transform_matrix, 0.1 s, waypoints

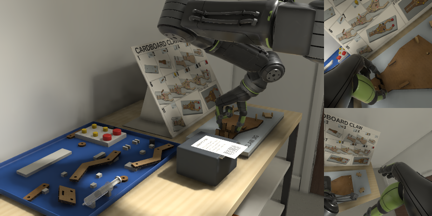R 422 62 361, 0 0 -100, 100 0 0, 96, tips 15 -12 123, 21 106 124, 4 106 125, -13 107 122, -28 104 102. L 427 193 44, -1 1 -100, -76 -65 0, 22, tips 15 -22 124, 15 -72 125, 7 -45 62, -10 -43 56, -22 -42 51. Base. Camera -465 675 450, 90 -28 -33, -29 -96 0
right matrix: 0.000 1.000 -0.002 0.422 1.000 0.000 -0.002 0.062 -0.002 -0.002 -1.000 0.361; gripper: 0.096; thumb: 0.015 -0.012 0.123; index: 0.021 0.106 0.124; middle: 0.004 0.106 0.125; ring: -0.013 0.107 0.122; little: -0.028 0.104 0.102
left matrix: 0.655 -0.756 -0.010 0.427 -0.756 -0.655 0.009 0.193 -0.013 0.002 -1.000 0.044; gripper: 0.022; thumb: 0.015 -0.022 0.124; index: 0.015 -0.072 0.125; middle: 0.007 -0.045 0.062; ring: -0.010 -0.043 0.056; little: -0.022 -0.042 0.051
base: 0.000 0.000 0.000

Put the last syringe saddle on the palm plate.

right matrix: 0.000 1.000 -0.001 0.422 1.000 0.000 -0.001 0.062 -0.001 -0.001 -1.000 0.361
left matrix: 0.651 -0.759 -0.001 0.427 -0.759 -0.651 0.013 0.192 -0.010 -0.008 -1.000 0.044; gripper: 0.007; thumb: 0.015 -0.024 0.124; index: 0.015 -0.069 0.125; middle: 0.007 -0.045 0.063
